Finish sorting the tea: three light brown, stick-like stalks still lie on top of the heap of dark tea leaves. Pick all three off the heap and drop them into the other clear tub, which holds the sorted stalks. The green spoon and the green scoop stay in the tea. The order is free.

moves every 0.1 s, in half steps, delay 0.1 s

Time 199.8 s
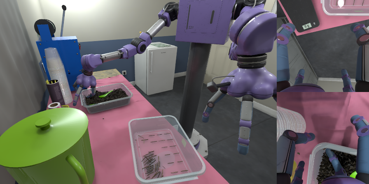C527 R402623474467594506592533479051t500455679i610500679m500525679r390500679 L580575336514598484420520557195t500610679i610500679m500390679r390500679

Rm500499500
Rm500499500
Rm500499500
Rm500499500
Rm500499500
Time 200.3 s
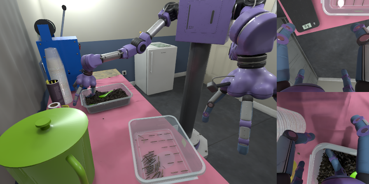C527 R402623474467594506592533479049t500455679i610500679m500524678r390500679 L580575336514598484420520557195t500610679i610500679m500390679r390500679

Rm500499500
Rm500499500
hold
Rm500499500
hold
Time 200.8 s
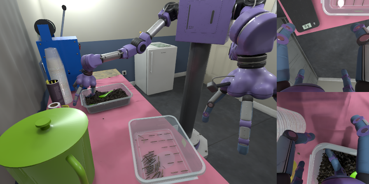C527 R402623474467594506592533479049t500455679i610500679m500523679r390500679 L580575336514598484420520557195t500610679i610500679m500390679r390500679

Rm500499500
hold
hold
Rm500499500
hold
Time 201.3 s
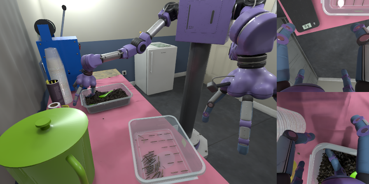C527 R402623474467594506592533479048t500455679i610500679m500523679r390500679 L580575336514598484420520557195t500610679i610500679m500390679r390500679

hold
hold
hold
hold
R499496499
